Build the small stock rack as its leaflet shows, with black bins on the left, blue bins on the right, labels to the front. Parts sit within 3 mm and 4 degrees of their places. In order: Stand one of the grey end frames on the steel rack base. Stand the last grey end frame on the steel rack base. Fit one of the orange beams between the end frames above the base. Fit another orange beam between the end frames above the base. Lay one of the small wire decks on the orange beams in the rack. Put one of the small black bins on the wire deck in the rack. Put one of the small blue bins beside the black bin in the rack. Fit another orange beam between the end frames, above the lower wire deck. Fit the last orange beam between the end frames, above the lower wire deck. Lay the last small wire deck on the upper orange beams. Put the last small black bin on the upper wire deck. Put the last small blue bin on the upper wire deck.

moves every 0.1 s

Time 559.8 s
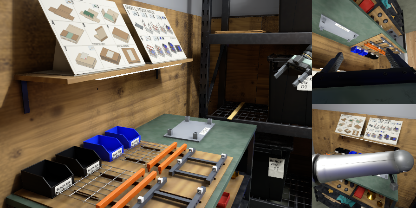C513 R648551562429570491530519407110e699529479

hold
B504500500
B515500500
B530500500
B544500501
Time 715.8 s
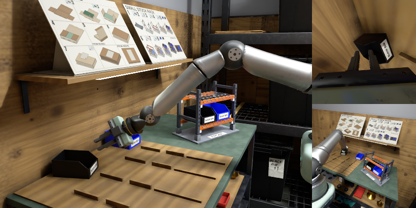C513 R443601493414550502545578457022e566517488

R500499501515490496500
R500498500515490497500
R500498500515490497500
R500499499515490496500
R500499500514490496500
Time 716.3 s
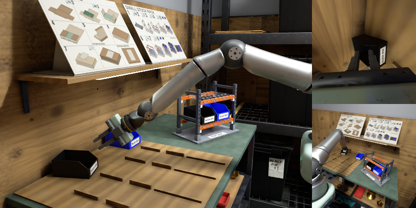C513 R443600493417556501556582491022e566516488

R500498501514489496500
R500498500514489496500
R500499499514489496500
R500499500514489497500
R500499501515489497500
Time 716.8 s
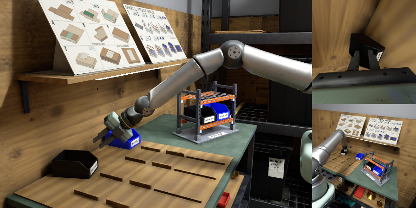C513 R443599493422562500560576526022e567517492

R501499500514489496500
R500499500514489496500
R500499501514489496500
R501499499514489496500
R501499501514489496500e501505510
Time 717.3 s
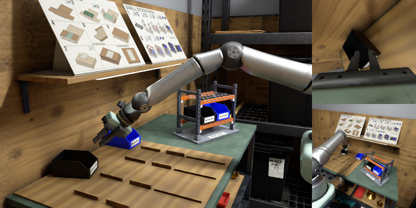C513 R444599493426568502556560558022e567518495

R500498500513488496500
R500499501513488496500
R501498500513488496500
R501498500513488496500
R501498501513488496500
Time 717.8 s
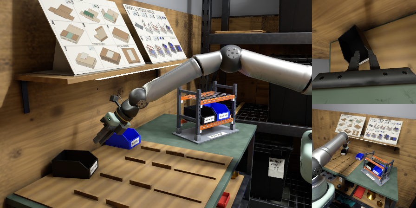C513 R444598494431573503543537582022e568521500

R500498500513488496500
R500498500513488496500
R500498500513488495500
R501498499513488495500
R500498499512488496500
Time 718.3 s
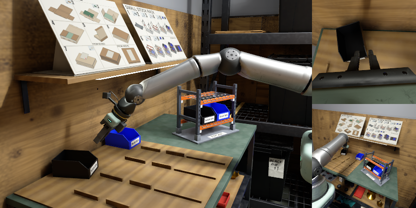C513 R444597494437577507524511596022e567523499

R500498499509491497500
R500498500506494497500
R500499500504497498500
R500500500501499500500
hold
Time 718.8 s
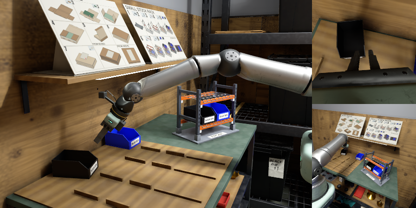C513 R444596493439579508514500599022e566524498

hold
R497508501
R494516501
R490523501
R488525501
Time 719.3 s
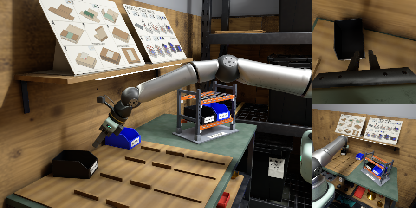C513 R442602494439579508514500599022e564531497

R488524501
R490518501
R492513501
R493510501
hold
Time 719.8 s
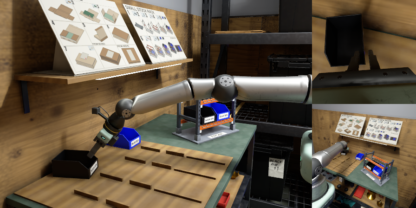C513 R436612495439579508514501599022e561548490

R499502500
hold
R500500500500500500478
hold
hold
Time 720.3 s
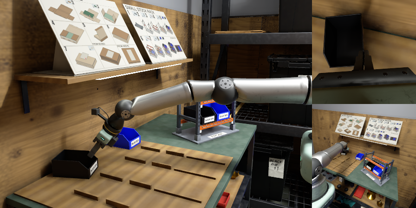C513 R436612495439579508514500599003e561548489

hold
R500499500
R501492500
R502482500
R509472499
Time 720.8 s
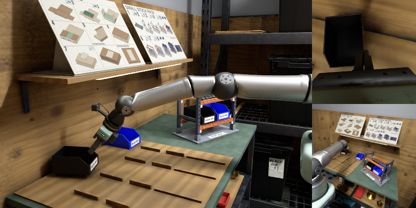C513 R437607494439579508514500599002e561544491

R516467498
R517471499
R514481499e509472513
R507491500
R502497500
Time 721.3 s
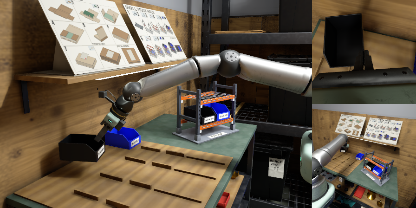C513 R444596494439579508514500599002e566525498

hold
hold
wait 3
R499499499
hold
hold
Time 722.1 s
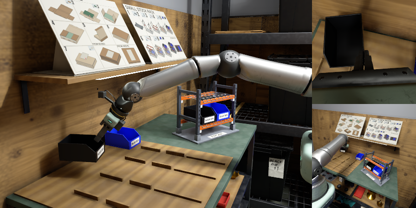C513 R443596494439579508514500599002e566525498

hold
R508495504500501500500
R516488508500503500500
R527480513500504500500
R536476516499505499500
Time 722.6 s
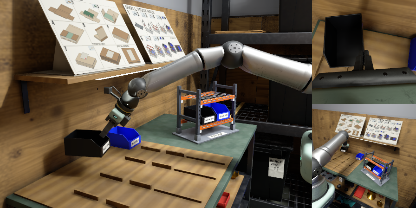C513 R450591497439579511517500598002e571514501

R540474519499506498500
R541474520499506498500
R541475520499506499500e531459509
R541474521500507499500e533462507
R541475522500507499500e533466504
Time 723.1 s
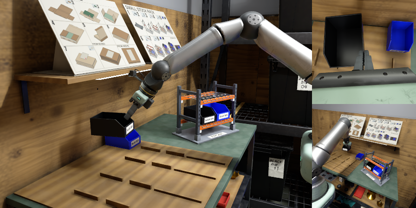C513 R473577508442580517529501596002e588490506

R541476521499506499500e534468503
R541476523499506499500
R540477523500506499500
R540478523500507499500
R541477524500507499500
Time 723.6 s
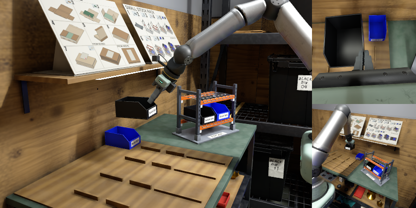C513 R496564521446581524541501591002e607473505

R541478525500506499500
R541479526500507499500
R540480526500507500500
R540480526500507500500
R541481527500507500500e533486492
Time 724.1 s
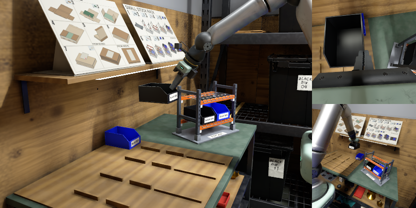C513 R519552535450581531552500585002e627462500

R541482528500507500500
R541483529500507500500
R541484528500507500500
R541486530500507500500
R540487531500507500500
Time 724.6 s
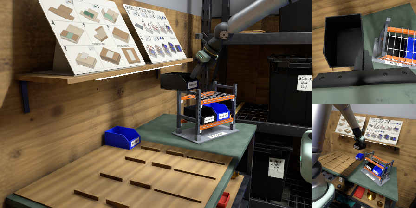C513 R543543551454581537563500577002e642456493

R540489532501507500500
R540492533501507500500
R538495535501507501500
R537500537501507501500
R533507539501508500500
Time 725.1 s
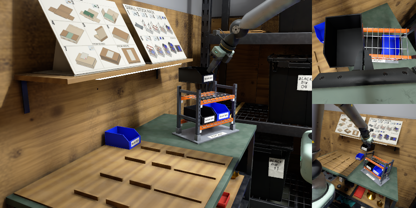C513 R564540570459580544573500568002e648455488

R526515541501508501500
R513525538501506501500
R503532531501505501500
R498530517
R498523504500501500500
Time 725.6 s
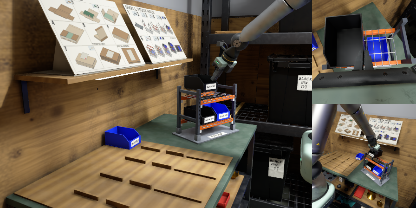C513 R571554588463579549580500560002e645459503

R500512499
Re501502503
hold
hold
R499504500501500501500
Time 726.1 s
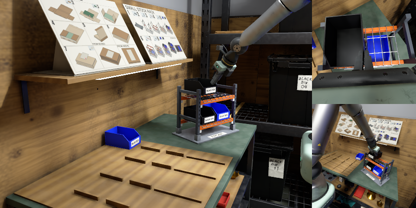C513 R571557587464579549580500560002e645460504

R500508500
R499509500
R500508500
R500508500
R500507499
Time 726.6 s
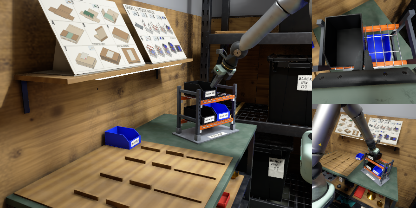C513 R571561587463579550580500560002e642460505

hold
hold
hold
R500501501500500500515
R500501501500500500508
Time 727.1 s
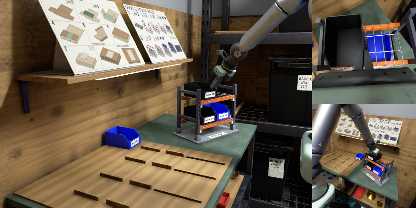C513 R571562587463579549580500560013e641460506

hold
hold
R500499499
R501495498
R502492496
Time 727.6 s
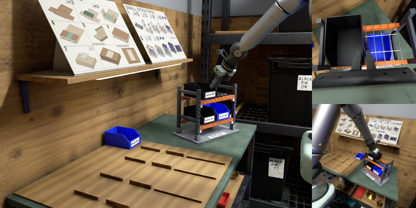C513 R572561587463579550580500560010e642460505

R503490495
R502488495
R499482493500499500500
R493478492500498500512
R476478491500497500500
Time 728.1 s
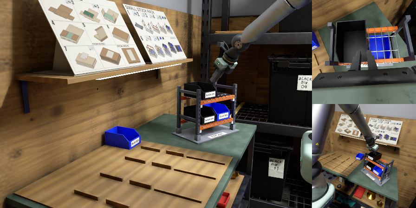C513 R570551583462578549579500561023e646458500

R458483491500496500500
R450491489500494500500
R449499488500492500500
R450506486500490500500e481511522
R450512485500489500500
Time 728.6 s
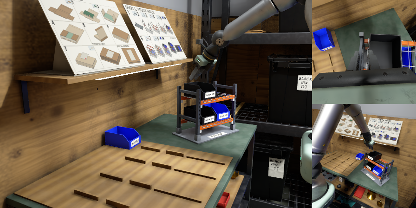C513 R542550576455579543569500572022e637462507

R452517485500489500500
R454520484500489500500
R455523484500489501500
R457525485500490501500
R458528485500492500500
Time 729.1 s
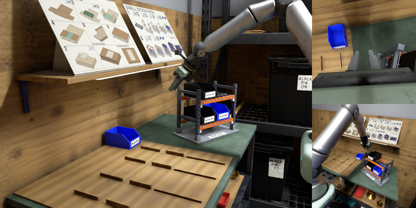C513 R517563568448579533553500585022e622471518

R459529485500493500500
R460530485501494500500
R462532487501496500500
R463533487
R464535488e464529498
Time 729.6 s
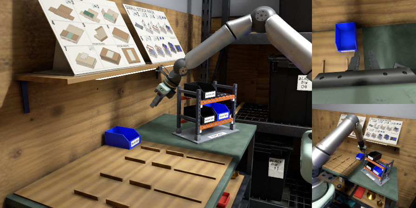C513 R495581560446579529547499589022e602485520

R466536490
R469535492
R476528494
R485519496
R493509499
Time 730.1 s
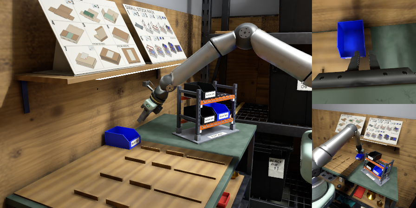C513 R482596557446579529547499588022e587501519

hold
R500500500
hold
R500501500
R498507502
R495515503
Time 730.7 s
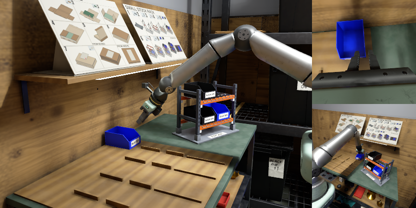C513 R481598557446579529547499588022e586502519

R492523505499500501500
R491526506
R491524507
R491518505
R493513504
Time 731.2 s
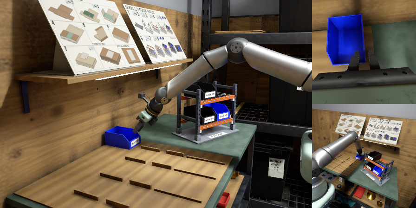C513 R476610560445579528547501588022e581514522

R495509503
R497505501
hold
R500500500
R500500500500500500478
hold
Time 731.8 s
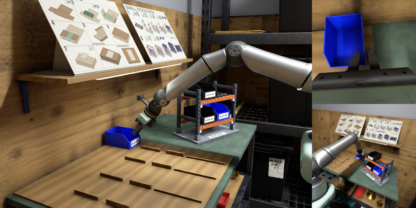C513 R475612561445579529547501588021e580517522

hold
hold
R500499500
R500492500
R502482499
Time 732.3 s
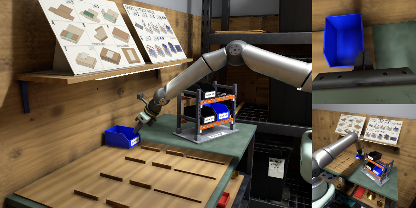C513 R475610561445579529547500588002e580516522

R509472496
R515467493
R515472493
R512481494
R506491497
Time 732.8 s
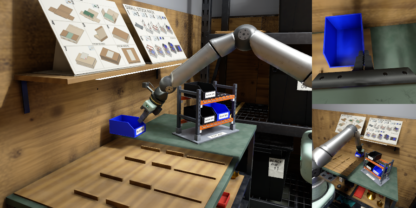C513 R481596558445579529547500588002e586502519

hold
hold
hold
R507492499
R515484497500501500500
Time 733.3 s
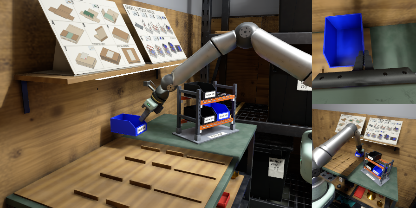C513 R484594557445579529547500588002e588500519

R525473496
R533468495500502500500e528463492
R538464496500503500500
R539464496500503500500
R539464497499503500500
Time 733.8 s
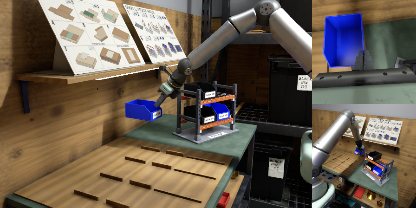C513 R503575555446578531551500586002e603480513

R540465498499503500500
R541466500500504500500
R541467501500504499500
R542468503500504499500
R543469505500505500500
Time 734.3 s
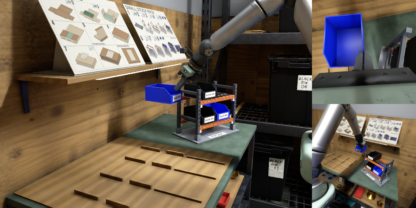C513 R526557555449579535557500582002e624464505

R543470505500505500500
R544471507500505500500
R545472511499506500500
R545473513499507500500
R546475515500507500500
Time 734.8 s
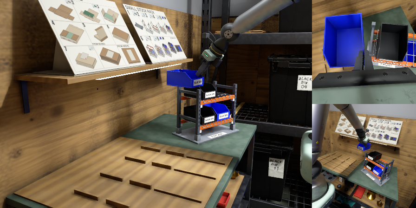C513 R551541560453579541566501575002e643456491

R546478516500507500500
R546479520500508500500
R545482523500508499500
R545485526500508500500
R544488528500508500500
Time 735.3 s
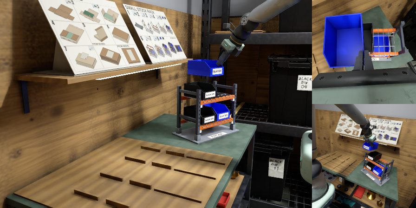C513 R576532572460579547577501564002e649453477

R543493531500506500500
R540498535501505500500
R535506538
R529514540
R519524540
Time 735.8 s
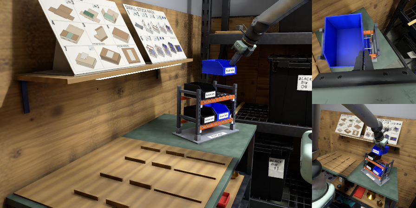C513 R596535593463579549580500560002e651454485

R508533536e508509547
R497539528
R490541520
R490535510
R495525502
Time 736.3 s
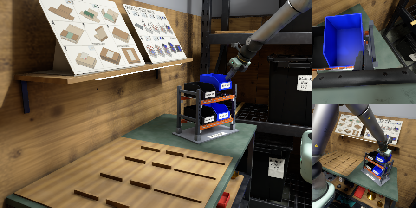C513 R594555605463579550580500560002e652460507

R499512499
hold
hold
hold
R499504500
R499508500
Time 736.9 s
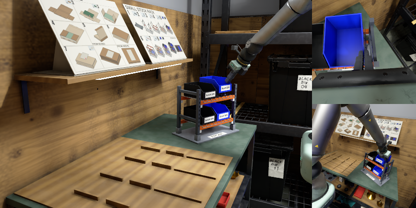C513 R594557604463578550580500560002e652461510

R499510500
R500509500
R500508501
R500506501
R500503500
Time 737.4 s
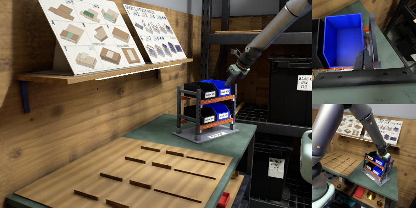C513 R593562605463578550580500560002e652462512

hold
hold
R500502500500500500514
R500502500500500500508
R500501500
hold
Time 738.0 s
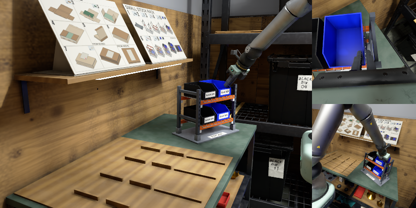C513 R593563604463578550580500560010e652462513

R501497499
R501494498
R502491496
R503489496
R504486493
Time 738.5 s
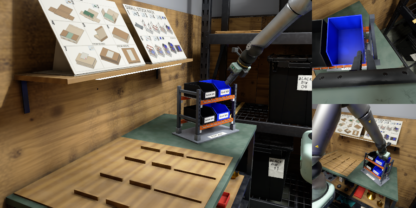C513 R594559603463578550580500560010e653461509

R507481488
R512478479
R517478468
R520480460
R520481458
